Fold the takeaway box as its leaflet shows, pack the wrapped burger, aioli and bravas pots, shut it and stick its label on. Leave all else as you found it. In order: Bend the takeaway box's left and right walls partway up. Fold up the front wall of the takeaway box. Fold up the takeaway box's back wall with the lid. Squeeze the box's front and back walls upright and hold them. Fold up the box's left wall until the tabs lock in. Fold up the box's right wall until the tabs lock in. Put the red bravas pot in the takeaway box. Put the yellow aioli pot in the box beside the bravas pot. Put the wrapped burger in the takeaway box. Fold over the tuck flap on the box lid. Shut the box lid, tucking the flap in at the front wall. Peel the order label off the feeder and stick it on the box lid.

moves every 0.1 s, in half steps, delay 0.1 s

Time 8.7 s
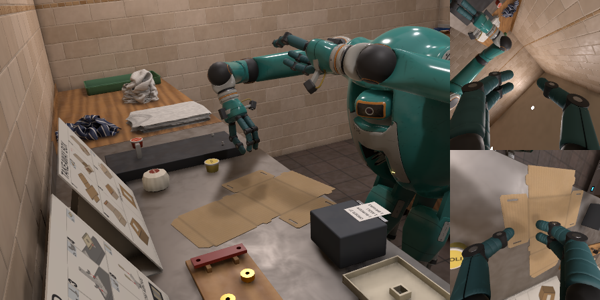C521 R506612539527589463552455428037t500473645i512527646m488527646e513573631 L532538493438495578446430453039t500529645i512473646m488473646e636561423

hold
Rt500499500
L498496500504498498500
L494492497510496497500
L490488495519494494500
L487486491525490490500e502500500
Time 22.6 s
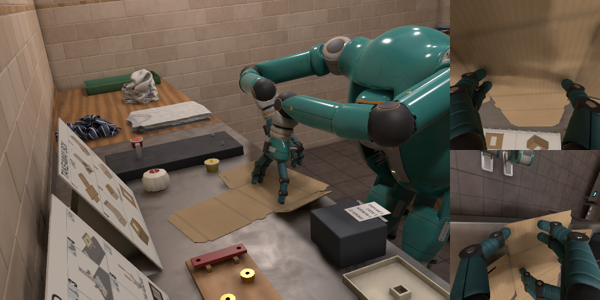C521 R538629542525590464552456427045t500466646i512528646m488528646e516581638 L518632510472596491540503408121t500570644i512430645m488436647e578574455

R501494494492500495500t500504500
R499486494491500493500t500506500
R494478495489500493500t500508499 Lt500495502i500505502m500501500
R491470493487500493500t500510499 Lt500494502i500506502
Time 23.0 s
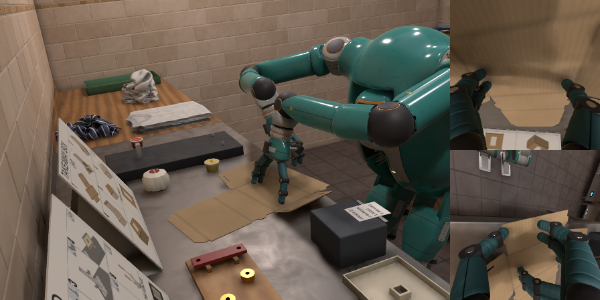C521 R538627542527588462551453428048t500463647i512528646m488528646e517581638 L518632510472596491540503408121t500570644i512430645m488435647e578575455

R487466491485500490500t500511498 Lm500502500
R483464488483500488500t500512498 Lm500501500
R475464490483500488500t500505499 Li500505502
R467466489483500488500t500499500 Lt500495502m500499500
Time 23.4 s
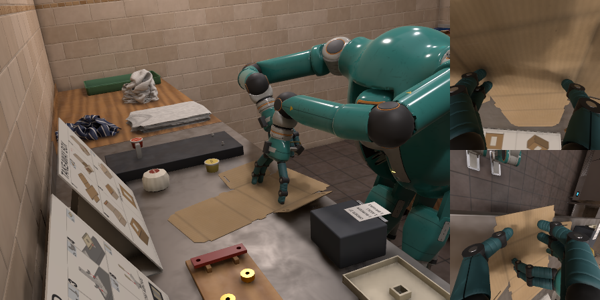C521 R536620540533582453547443433038t500473645i512528646m488528646e518580642 L518632510472596491539503408120t500570644i512430645m488436647e578574455

R461470486481500486500t500497500
R459478484481500486500t500497500
R458484482483500488500 Lt500496502i500505502
R460492482485500489500e499514492
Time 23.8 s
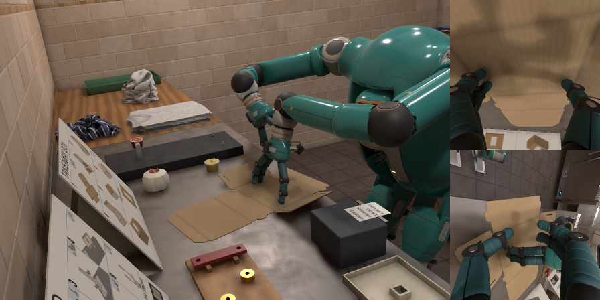C521 R529613538540572443542431441039t500472645i512528646m488528646e519581643 L518632510472596491539503408121t500570644i512430645m488435647e578574455

R464498482487500491500 Le504508496
R469500493491500493500
R473500509494500495500 Lt500495502
R477494526498500500500 Lt500494502i500505502
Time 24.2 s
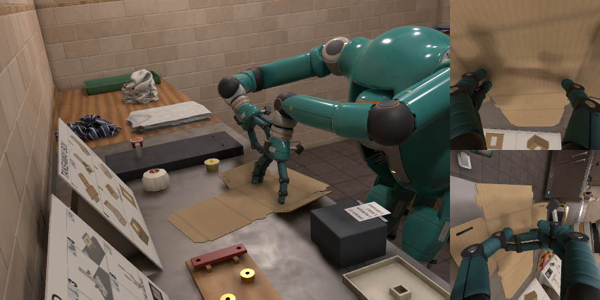C521 R521611535545564437537423448040t500471645i512528646m488528646e519584642 L518632510472596491539503408121t500571644i512431645m488435647e578573455

R478480538502500502500
R485476533504500502500 Lm500501500
R492488515
R496498502
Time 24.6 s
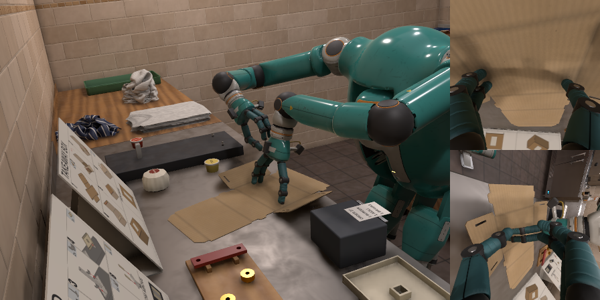C521 R517608541544564437537423448040t500471645i512528646m488528646e520581646 L518632510472596491539503408121t500570644i512430645m488436647e578573455

hold
Lt500495502m500499500
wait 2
R496504500
hold
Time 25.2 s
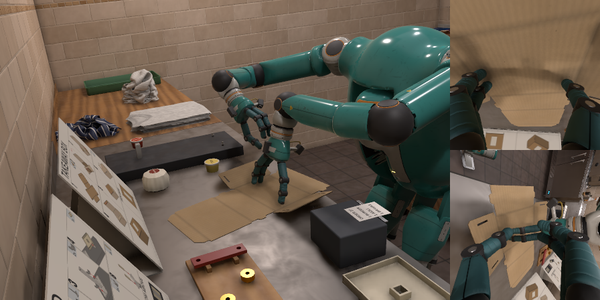C521 R517607542544564437537423448040t500471645i512528646m488528646e520581646 L518632510472596491539503408121t500570644i512430645m488435647e578573455

hold
R498502498
Lt500494502
R500504498
R516512498502506500500
R539524496504514500500 Lm500501500
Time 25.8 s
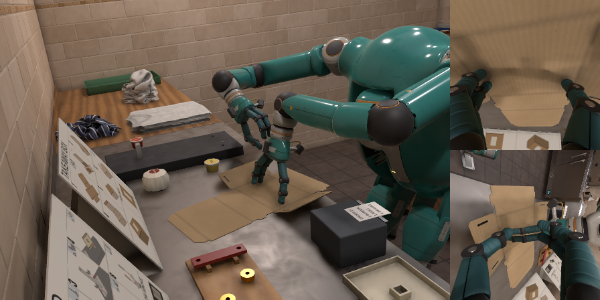C521 R518608542544564437537423448040t500471645i512528646m488528646e520581646 L518632510472596491539503408121t500570644i512430645m488435647e578573455

R563536494508522503500
R583546494508526503500
R593552493508530503500
R591554493508530503500 Lt500495502m500499500
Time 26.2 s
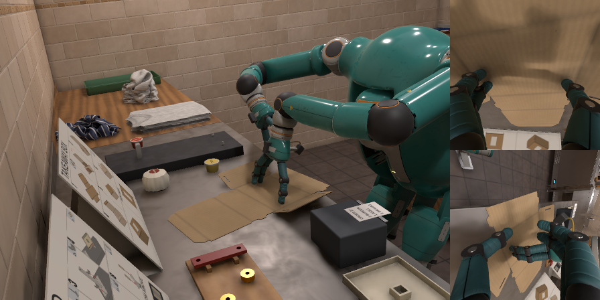C521 R533616541531568434529427438040t500471645i512528646m488528646e523581652 L518632510472596491539503408120t500570644i512430645m488436647e578573455

R572552487508530503500
R548554483508530503500 Lt500495501
R526554478508526503500
R512550477506524501500 Lt500494502m500501500
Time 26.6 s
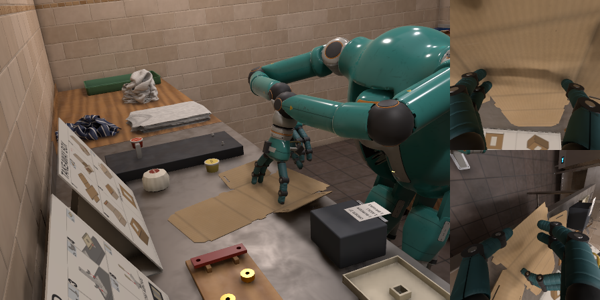C521 R547627538516573433516431429040t500471645i512528646m488528646e524586652 L518632510472596491539503408121t500570644i512430645m488435647e578573455

R496534478504516500500 Lt500495502
R490522479 Lm500500499
R489510487 Lm500499500
hold
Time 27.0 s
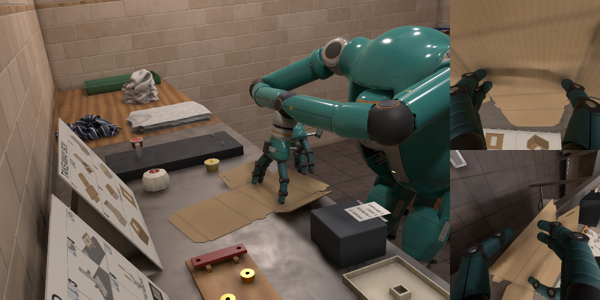C521 R547634534509574434510433426040t500471645i512528646m488528646e525595646 L518632510472596491539503408120t500570644i512430645m488436647e578573455

Li500505502
Lt500496502
Lt500495502
R496496496
R495490493500502500500 Lt500493502i500506502m500502500
R494482495
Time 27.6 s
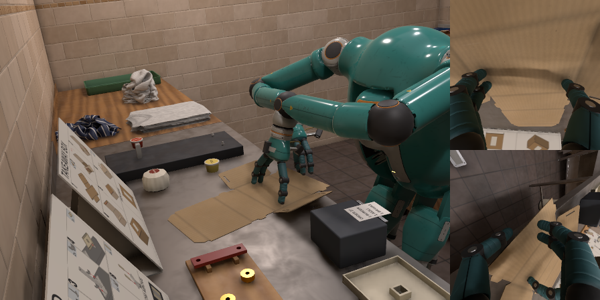C521 R547633533509574434510433426040t500471645i512528646m488528646e524595645 L518632510472596491539503408121t500570644i512430645m488435647e578573455

R494476501
R485468507498500500500 Lt500494502
R475464512496498500500 Lm500499500
R464462515494494499500 Lt500495502i500505503
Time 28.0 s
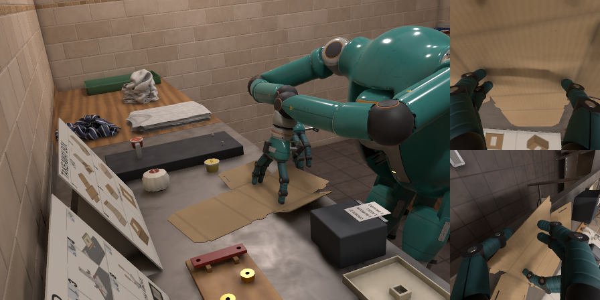C521 R545627534509574433510432427041t500470645i512528646m488528646e523592645 L518632510472596491539503408120t500570644i512430645m488437647e578573455

R454460516492488497500
R447460513490480497500t500501500 Li500505502
R441466510486472497500
R441472504484464494500 Lt500493502i500507502m500501500
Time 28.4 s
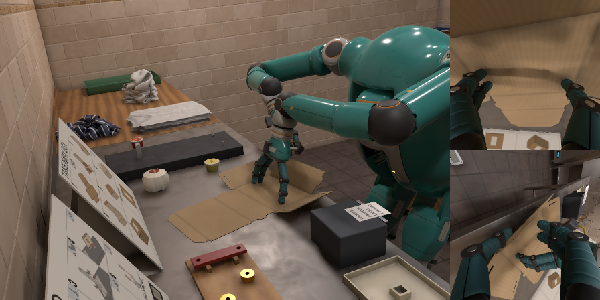C521 R536619537517569430516428433041t500470646i512528646m488528646e524582652 L518632510472596491539503408120t500570644i512430645m488436647e578573455

R446478497482458494500t500501500
R455484488484458494500 Lt500493502i500506502
R463492486488462495500 Lt500494502
R465492507494476497500 Lt500495502m500499500
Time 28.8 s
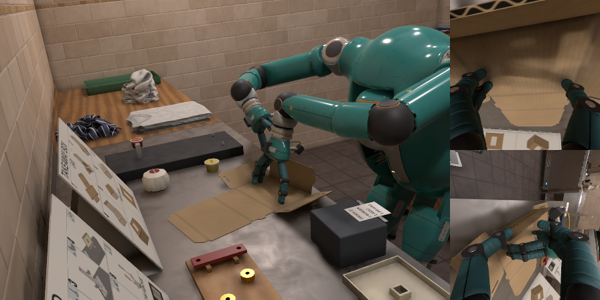C521 R527614537540560431530420448040t500471646i512528646m488528646e523584650 L518632510472596491539503408120t500570644i512430645m488437647e578573455

R465492531500492500500 Li500505502
R456492538513500509500
R449492527527500517500 Lm500499500
R439494506530498519500 Lt500495501
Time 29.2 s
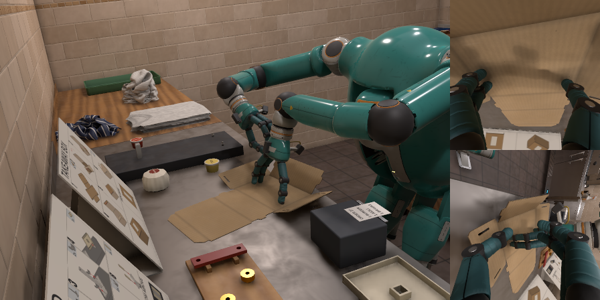C521 R519612543543565437537424447040t500471646i512528646m488528646e522583649 L518632510472596491539503408120t500570644i512431645m488436647e578573455

R429496485528500519500e465462442
R414500457525500516500e460472412 Lt500494502i500506502m500501500
R404502432521500512500e461482386
R399504418517500512500e467482368
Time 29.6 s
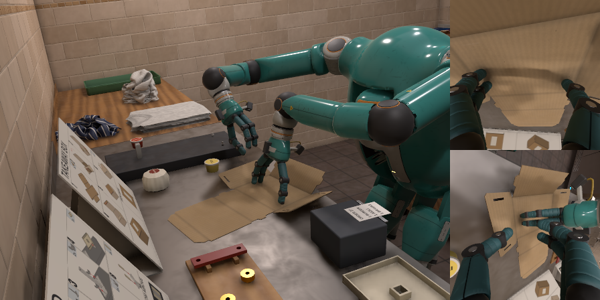C521 R503612538534580451546440434040t500471646i512528646m488528646e515576636 L518632510472596491539503408121t500570644i512430645m488436647e578574455

R402508414517500512500e477478361 Lt500494502i500505502
R416516417515502511500e491478363 Lt500495502m500499500
R433530419511502509500e505486370
R465546428505500507500e512500401
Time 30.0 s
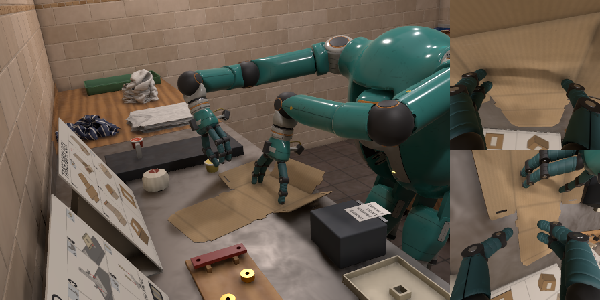C521 R484614520528588461550452428040t500471646i512528646m488528646e510572607 L518632510472596491539503408120t500570644i512430645m488436647e578574455

R494564441504500504500
R504562458 Lt500494502i500506502m500501500
R505552470
R502542484
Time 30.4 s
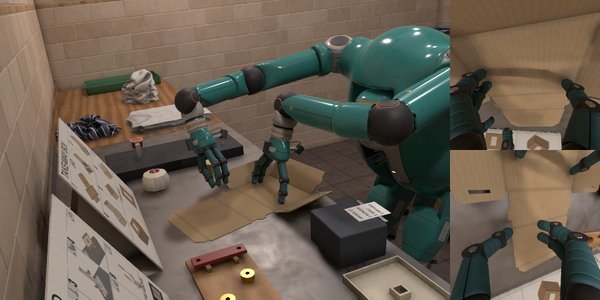C521 R483625509526589463551455427040t500471646i512528646m488528646e513574590 L518632510472596491539503408120t500570644i512430645m488436647e578573455

R499534494
R496520500 Li500505502
Rt500499500 Lt500495502m500499500
hold
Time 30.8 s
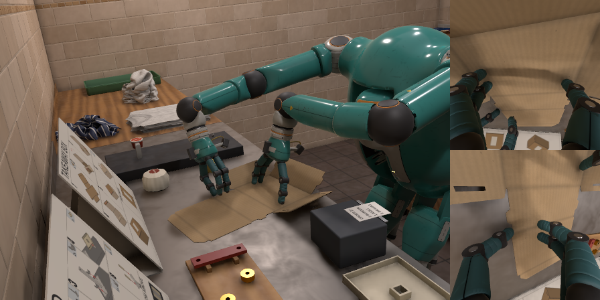C521 R483630508525589463551455427038t500473645i512528646m488528646e514577588 L518632510472596491539503408121t500570644i512430645m488435647e578573455

hold
R503506490t500497501
R506506482500502498500t500496501 Lt500494502m500501500
R510504475 Li500506502
R514504475t500496501
R512504481
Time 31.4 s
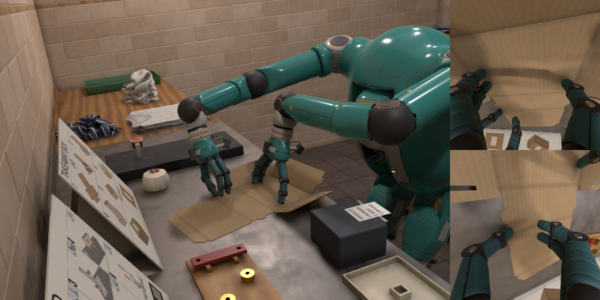C521 R484629506525589463550455426041t500470645i512528646m488528646e515576587 L518632510472596491539503408120t500570644i512430645m488436647e578573455

R507504487 Li500505502
R505500488496498496500t500504500 Lt500494502m500499500
R505496490494498495500t500506500 Lt500495502
R505490492492500495500t500508499 Li500504502
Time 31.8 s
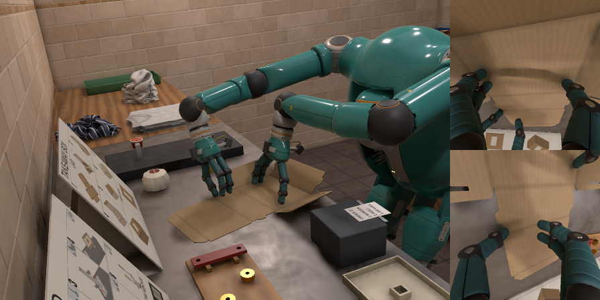C521 R485628505525590463550455426047t500464646i512528646m488528646e515576586 L518632510472596491539503408120t500571644i512431645m488436647e578573455

R507482495492500495500t500511499
R508476497493500493500t500512498 Lt500494502i500505502
R510476497493500493500t500514498 Lm500501500
R514474499491500493500t500515497 Lt500493502i500506502
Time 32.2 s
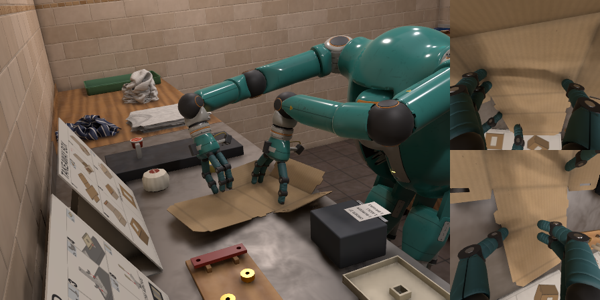C521 R485625505527588460549452428048t500463647i512528646m488528646e514576588 L518632510472596491539503408121t500571644i512431645m488435647e578573455

R518470502491498493500t500516497
R522470504489498491500t500517497
R526470504489500489500t500517497 Lt500493502i500505502
R529472507489500489500t500518496e494502542 Lt500494502m500499500
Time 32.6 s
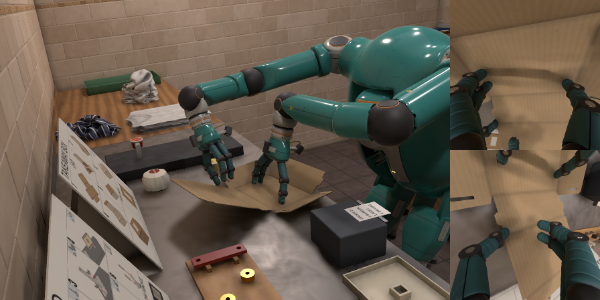C521 R487619507529585455548447430045t500466646i512528646m488528646e513576594 L518632510472596491539503408121t500571644i512431645m488436647e578573455

R533476509489498491500t500518496 Li500504502
R535482509487498491500t500518496 Lt500494502
R535486509489498489500
R519494516491498491500
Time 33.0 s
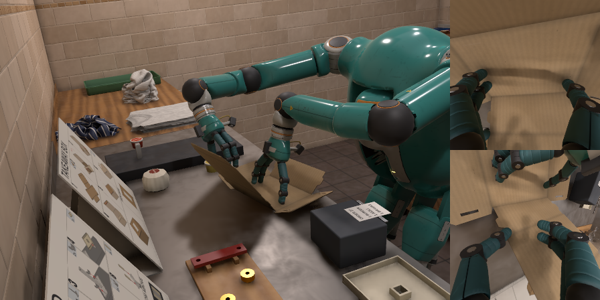C521 R491614512532580450545441434042t500469646i512528646m488528646e511576604 L518632510472596491540503408121t500572644i512432645m488435647e578574455

R498494522t500516496
R471470529498498496500t500508498
R454446536504498500500t500492502 Lt500494502
R468456523t500488503 Lt500493502i500505502m500501500
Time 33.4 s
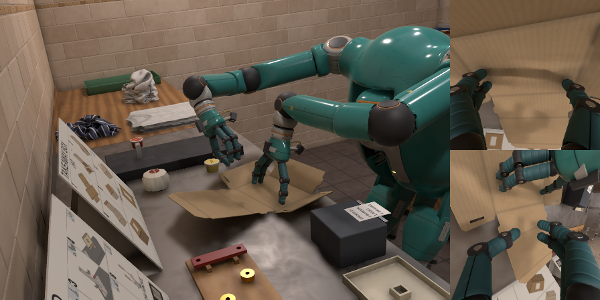C521 R491610517535578448544437436027t500484642i512528646m488528646e511576609 L518632510472596491540503408121t500571644i512431645m488435647e578574455

R487486509t500489502
Rt500494501 L502536496
hold
Lt500494502
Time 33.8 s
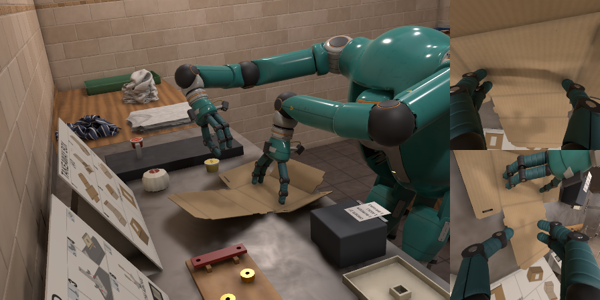C521 R487604520535579449545438436039t500472645i512528646m488528646e510572609 L518632510472596491539503408121t500571644i512431645m488436647e578574455

Lm500499500
R496504498 Li500504502
Lt500495502
hold
R496504500 Lt500494502
Lt500493502i500505502m500501500
hold
Rt500496501i500504501m500504501 Lt500492502
Rt500477503i500523503m500523503
Rt500451496i500549497m500549497
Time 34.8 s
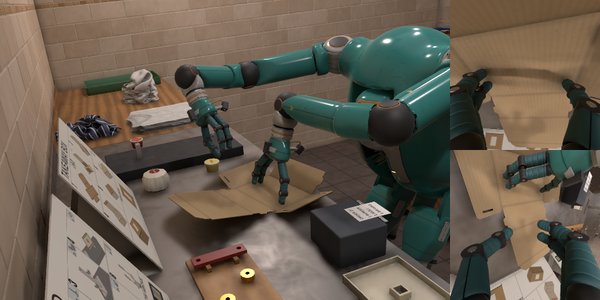C521 R487604520535579449545438435042t500470646i512529647m488529647e510572609 L518632510472596492539503408121t500571644i512431645m488436647e578574455

Rt500440483i500562484m500562484
Rt500451478i500547481m500547481
Ri500529483m500529483
hold
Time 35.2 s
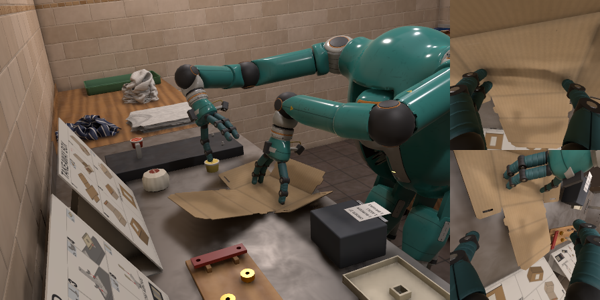C521 R487604520535579449545438435126t500410634i512589637m488589637e510572609 L518632510472596492539503408121t500571644i512431645m488436647e578574455

hold
hold
hold
R496508502489484507500t500499499 Lt500494502i500505502
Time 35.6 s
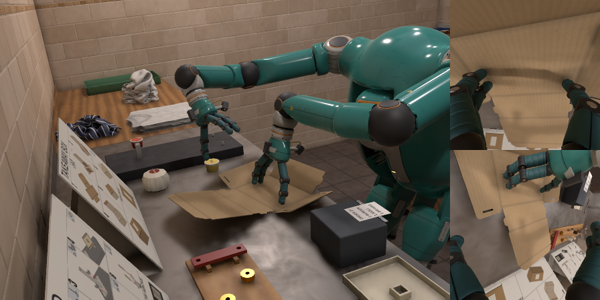C521 R487604520535579449545438435126t500399626i512601630m488601630e510572609 L518632510472596492539503408121t500571644i512431645m488436647e578574455

R495512508478468518500 Lm500499500
R497516510474460522500 Li500504502
R497514510472460521500 Lt500495502
R497516510472460521500e501516510
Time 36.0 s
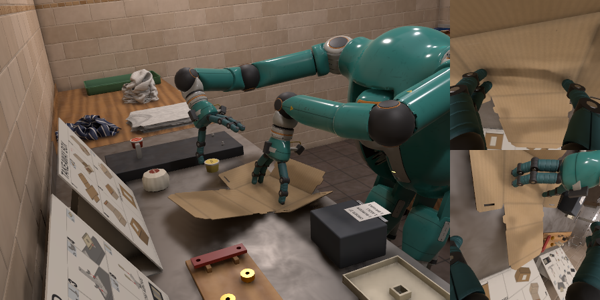C521 R487606522537576446562437454126t500398626i512601630m488601630e511576611 L518632510472596492539503408121t500571644i512431645m488436647e578574455

R497516510474458522500
R495518510474458524500
R497522508472458521500 Lt500493503i500505502
R497526510472460521500 Lm500501500
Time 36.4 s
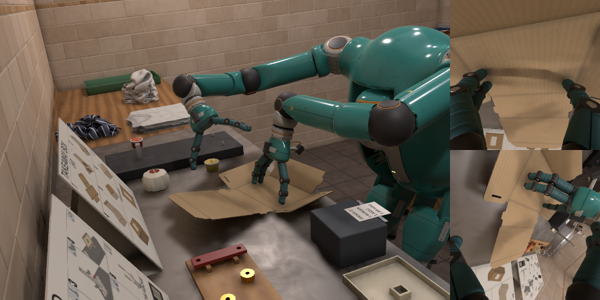C521 R487609524542571443581443489126t500398626i512601630m488601630e512579612 L518632510472596492539504408121t500571644i512431645m488435647e578574455

R497526508474460522500 Lt500492503
R495528508476462522500 Lt500491502i500506502m500502500
R497528506476462520500
R497530506478464520500
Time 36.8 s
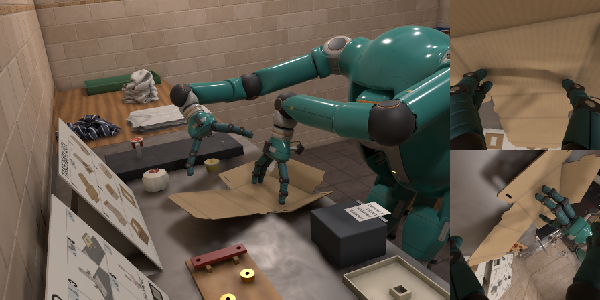C521 R487613526548566442588458524126t500398626i512601630m488601630e513584611 L518632510472596492539503408120t500571644i512431645m488436647e578574455

R497534506480464520500 Lt500493502i500506502m500499500
R500546500490460521500 Li500505502
R503554492502462522500 Lt500494502
R506552482516472520500 Lm500499500
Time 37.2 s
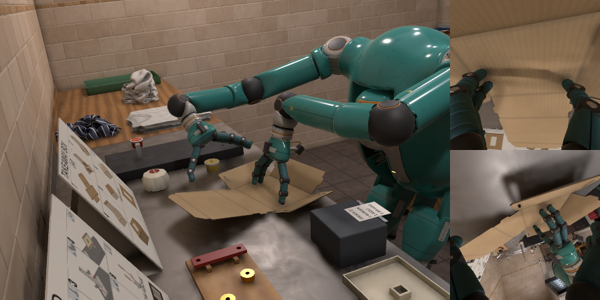C521 R488621528553566448581476553126t500398626i512601630m488601630e513586606 L518632510472596492539503408121t500571644i512431645m488437647e578574455

R506548476529484515500 Lt500495502i500504502
R508532475523490510500 Lm500499500
R510516477510490505500
R512506479500488502500
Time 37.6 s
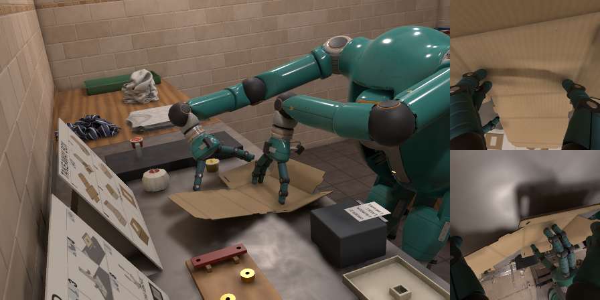C521 R490630524552578466575477562126t500398626i512601630m488601630e514584594 L518632510472596492539503408121t500571644i512431645m488435647e578574455

R514500481496488502500
R517496494489490505500e495506528 Lt500494502
R519490510483492506500 Li500505502m500501500
R528486521476492502500 Lt500493503
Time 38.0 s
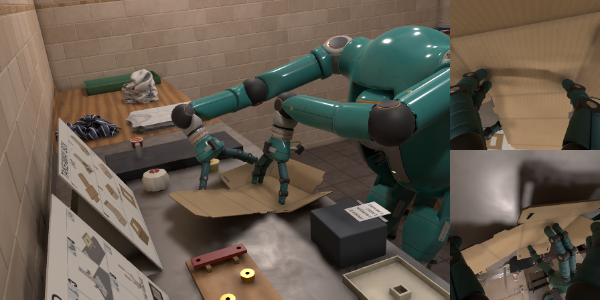C521 R494630521552579468570481568126t500397625i512601630m488601630e515584593 L518632510472596492539503408121t500571644i512431645m488435647e578574455

R534490525474494496500
R536494528476496498500
R538496528480496504500
R538502528487498515500t500501501 Lt500493502
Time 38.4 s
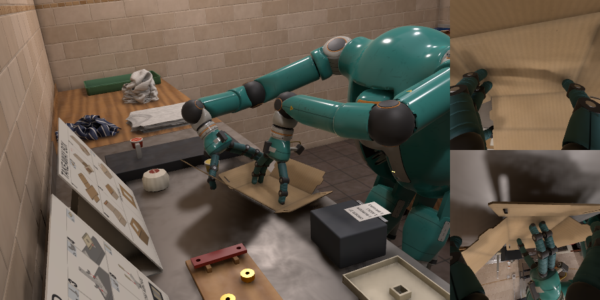C521 R501627526553573456568494573126t500397625i512601630m488601630e515591610 L518632510472596492539503408121t500571644i512431645m488436647e578574455

R534510525496500526500
R528516519501502532500
R525516512503506532500
R524512504500510520500e508496541
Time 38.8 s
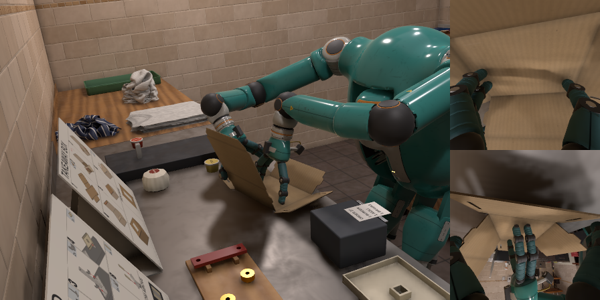C521 R508628532540578452568510573126t500397625i512601630m488601629e517594626 L518632510472596492539503408121t500571644i512431645m488436647e578574455

R522508496497516506500t500502501 Lt500494502
R519506488498520500500 Li500504502m500499500
R516506483498520498500
R505500486497512494500
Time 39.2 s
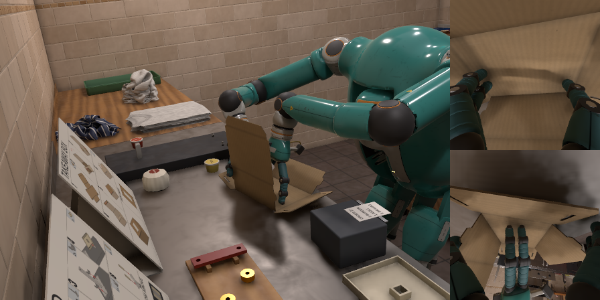C521 R512630531526581447575518564126t500398626i512601630m488601629e519594633 L518632510472596492539503408121t500571644i512431645m488436647e578574455

R497494488493504485500
R489490485490500477500 Lt500493502i500505502m500501500
R484486482487500473500 Lt500492502m500502500
R483484484487502471500t500499500m500502499 Li500506502
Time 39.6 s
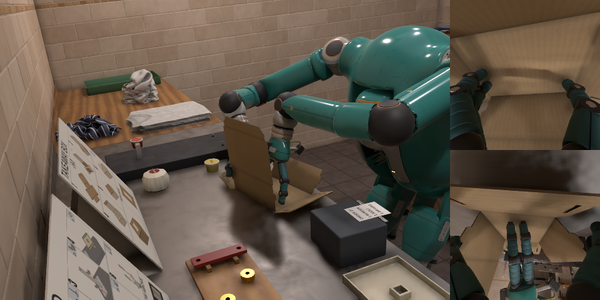C521 R513628530531575442580513559126t500399626i512601630m488601629e520596633 L518632510472596492539503408121t500571644i512431645m488435647e578574455

R483486486488502475500
R489494491493502485500m500501499 Lt500493503i500505502m500499500
Lt500494502
R496500498500500498500m500499501
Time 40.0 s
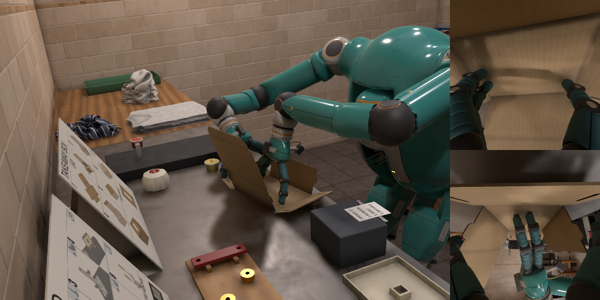C521 R510625527542565436581504558126t500398626i512601630m488604627e520599629 L518632510472596492539503408120t500571644i512431645m488437647e578574455

Li500504502m500499500
R496502498m500499501 Lt500495502
Ri500501499
Rt500504503i500498502m500494504
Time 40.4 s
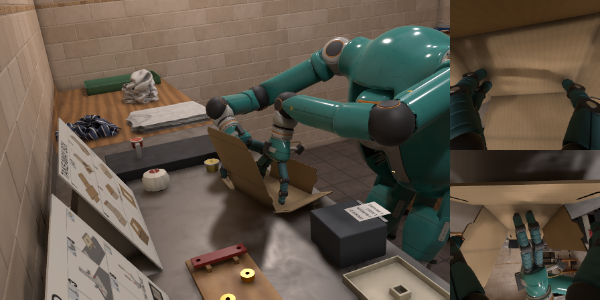C521 R510625527543564436581504558126t500398626i512601630m488604628e520599629 L518632510472596492539503408121t500571644i512431645m488435647e578574455

Rt500512511i500489509m500486511
Rt500521516i500479514m500477515
R498504498500500500500t500524517i500476515m500477515
Ri500483509m500480511
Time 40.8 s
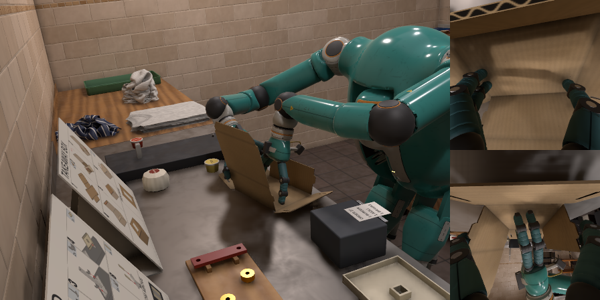C521 R510625527542564436582504558126t500410636i512587640m488590638e520599629 L518632510472596492539504408121t500572644i512431645m488435647e578574455

hold
Rt500508504i500496502m500491504
Rt500507503i500497501m500493503
Rt500507503m500494503
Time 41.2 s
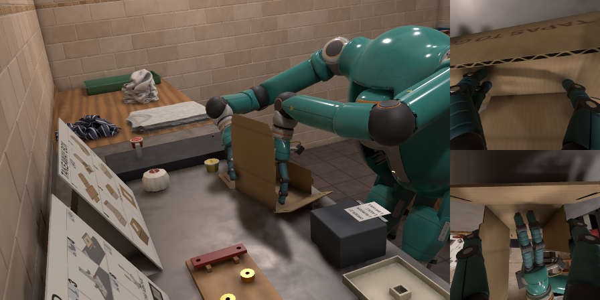C521 R510625527542564435582504557126t500423645i512575646m488576646e520599630 L518632510472596492539504408121t500572644i512432645m488435647e578574455

R500504496i500498501 Lt500492503i500505502m500501500
R496496500502500498500m500496502
R492488503504502496500i500501500
R487482505505502494500
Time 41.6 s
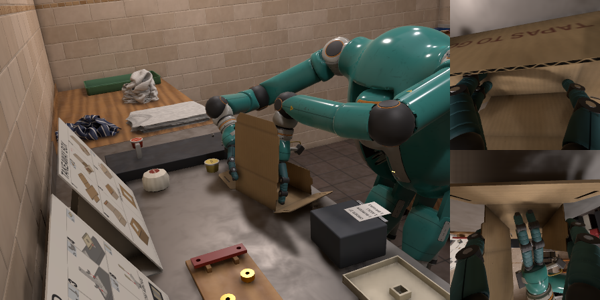C521 R510624527542564436582503557126t500427646i512573647m488572647e520599630 L518632510472596492539503408121t500571644i512431645m488436647e578574455

R487484507503502494500t500501500m500499501
Rt500500499m500499500
R496500502t500499500m500499500
Rt500499500m500500499
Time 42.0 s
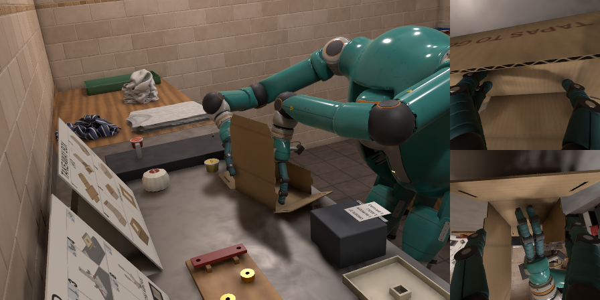C521 R508621529543564436583500556126t500427646i512574647m488572648e519597630 L518632510472596492539503408121t500571644i512431645m488436647e578573455

Rt500499500
Rm500501500
hold
hold
